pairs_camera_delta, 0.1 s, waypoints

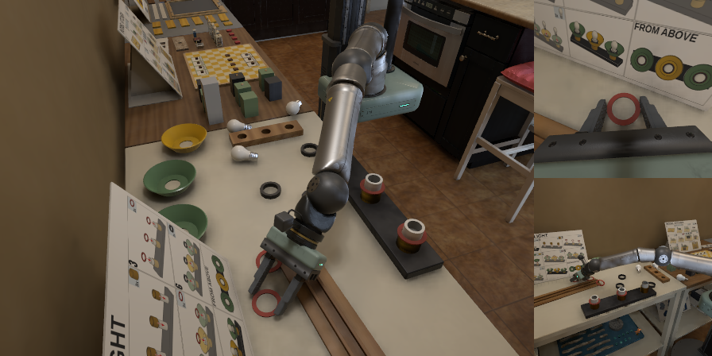R 1 221 644, -49 87 1, -74 -42 53, 54. Base. Camera 1424, -3 -76 -65

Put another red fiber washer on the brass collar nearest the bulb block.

position x=+9 y=-30 z=-12 rotation rx=-0.4 ry=+0.1 rz=-0.6 grip=-1
